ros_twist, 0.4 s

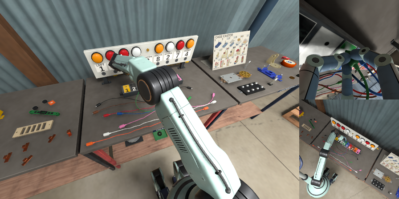R 641 30 68, 15 -63 -76, 23 -73 64, 4, tips 0 -6 142, 11 4 145, -12 2 144. Base. Head -18 50. Camera 53 186 567, 62 -20 -76, -31 -95 0

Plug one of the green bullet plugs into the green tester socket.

twist: {linear: {x: 0.001, y: 0.000, z: -0.018}, angular: {x: 0.00, y: 0.00, z: 0.00}}
gripper: {position: 0.016}
thumb: {thumb_x: 0.000, thumb_y: 0.000, thumb_z: 0.000}
index: {index_x: 0.000, index_y: 0.000, index_z: 0.000}
middle: {middle_x: 0.000, middle_y: 0.000, middle_z: 0.000}
cmd_vel: {linear: {x: 0.000, y: 0.000}, angular: {z: 0.000}}
head: {pan: 0.00, tilt: 0.00}
